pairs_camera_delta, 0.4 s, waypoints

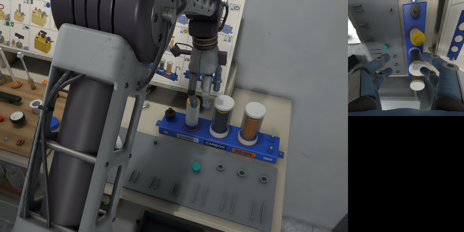R 85 -56 820, 8 75 65, 36 -63 69, 66, tips 19 -41 146, 18 41 146, -18 41 146, -18 -41 146. Camera 748, 2 -70 -72

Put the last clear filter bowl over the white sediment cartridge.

position x=-53 y=+15 z=-4 rotation rx=-9.2 ry=-19.7 rz=-26.5 grip=+1 thumb thumb_x=+0 thumb_y=+0 thumb_z=+0 index index_x=+0 index_y=+0 index_z=+0 middle middle_x=+0 middle_y=+0 middle_z=+0 ring ring_x=+0 ring_y=+0 ring_z=+0
